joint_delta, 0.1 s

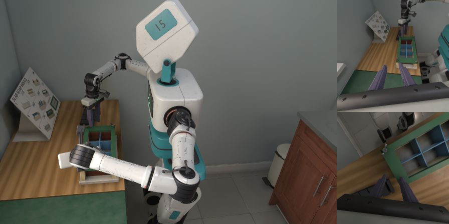R joints 87 52 -88 113 -92 90 -83, 421 -220 109, 1 0 -100, 58 81 0, 48. L joints 110 82 -98 100 -43 74 -60, 444 284 287, 20 -74 -64, -97 -26 0, 44. Torso joints 371. Base. Camera 291 1126 1004, -17 -84 -52, -98 16 7

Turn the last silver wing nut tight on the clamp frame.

R499470502475506502455501 L500500500500500500499500 B500500500
